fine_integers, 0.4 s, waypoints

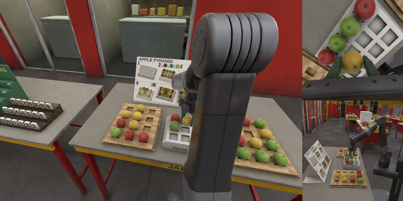R 451 194 111, 0 0 -100, -37 -93 0, 55. Base. Camera -97 50 626, 67 45 -59, 56 -83 0
45101,19436,11096,30804,-5984,21,5491,0,0,0

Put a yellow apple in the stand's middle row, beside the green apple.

45026,19530,7339,30806,-5991,14,5191,12,14,0
